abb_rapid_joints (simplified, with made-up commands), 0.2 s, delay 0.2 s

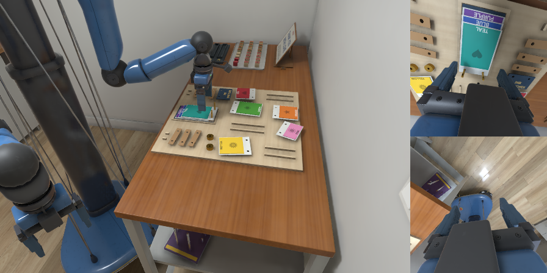R joints -7 9 105 0 -113 7, 474 -166 90, 0 0 -100, 0 -100 0, 94. L joints 51 -9 122 0 -112 164, 260 441 75, 0 0 -100, -58 81 0, 94. Torso joints 730. Base. Camera 940 -117 626, -60 48 -64, 66 75 -5
T_ROB_R: MoveAbsJ [-7.2,8.7,104.8,0.0,-113.5,7.2], v10, fine, tool0;
T_ROB_R: g_MoveTo 94.0;
T_ROB_L: MoveAbsJ [51.3,-9.0,121.7,-0.2,-112.5,164.3], v10, fine, tool0;
T_ROB_L: g_MoveTo 94.0;
Set_torso [729.9];
Set_base [0.0,0.0,0.0];

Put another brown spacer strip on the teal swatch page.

T_ROB_L: MoveAbsJ [67.0,-9.6,122.4,0.0,-112.6,150.7], v400, fine, tool0;
Set_base [-0.1,0.0,0.0];
